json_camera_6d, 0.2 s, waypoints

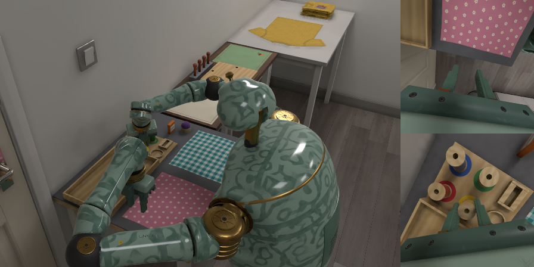R -232 41 1545, -10 58 81, 96 -17 24, 31. L -188 215 1159, -1 80 59, 89 28 -37, 36. Base. Camera 1004, 1 -80 -60
{"right": {"position": [-0.232, 0.041, 1.545], "rotation": [-0.272, -0.798, 0.537, 0.957, -0.165, 0.239], "gripper": 0.031}, "left": {"position": [-0.188, 0.215, 1.159], "rotation": [0.459, -0.525, 0.716, 0.888, 0.278, -0.365], "gripper": 0.036}, "base": [0.000, 0.000, 0.000]}

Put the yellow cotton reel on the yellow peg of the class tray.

{"right": {"position": [-0.232, 0.043, 1.547], "rotation": [-0.272, -0.799, 0.536, 0.957, -0.165, 0.240], "gripper": 0.000}, "left": {"position": [-0.188, 0.215, 1.159], "rotation": [0.459, -0.525, 0.716, 0.888, 0.279, -0.365], "gripper": 0.036}, "base": [0.000, 0.000, 0.000]}
